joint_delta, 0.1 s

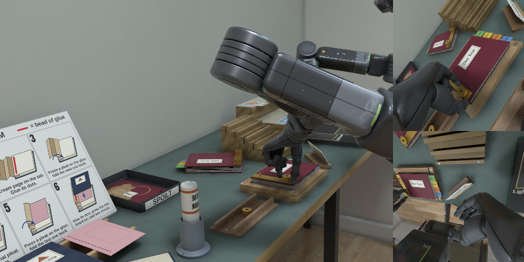R joints 101 62 -81 80 -44 111 -106, 417 -278 182, -69 71 -12, 17 0 -98, 26, tips 16 26 125, 21 67 126, 4 67 125, -12 68 121, -27 69 110. L joints 133 32 -122 140 57 -57 95, 379 54 59, 0 0 -100, -90 44 0, 20, tips 15 -23 125, 15 -71 125, 6 -44 74, -10 -40 66, -22 -39 59. Torso joints 177. Base. Camera -93 1082 495, 57 -78 -26, -82 -57 -6

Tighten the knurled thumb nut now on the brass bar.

Ri500500500m500500500r500500500l500500500 L487397546483578315767499t500500500i500500500m500501501r500500500l500500500 B500500500
